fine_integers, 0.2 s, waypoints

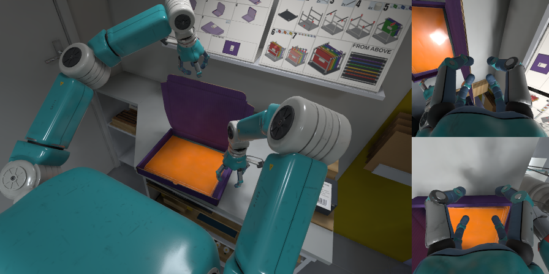R 446 -129 73, 0 0 -100, -75 67 1, 71, tips 0 -42 123, 42 0 123, 0 42 124, -42 0 123. L 580 104 373, 49 3 -87, 58 74 35, 36, tips 0 25 123, 25 0 123, 0 -25 123, -25 0 123. Base. Camera -30 -230 678, 68 31 -67, 46 -89 6
44598,-12861,7296,12821,-28643,-67,7079,0,-4171,12310,4167,0,12342,0,4248,12352,-4185,0,12314,57983,10374,37321,9498,24896,2907,3601,0,2488,12318,2463,0,12306,0,-2453,12296,-2453,0,12293,0,0,0

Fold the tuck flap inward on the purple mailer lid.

44723,-12868,7186,12815,-28626,-74,7083,0,-4156,12310,4157,0,12349,0,4295,12349,-4129,0,12274,58186,10387,37159,9501,24918,2905,3581,0,2438,12341,2495,0,12316,0,-2461,12307,-2484,0,12303,0,0,0
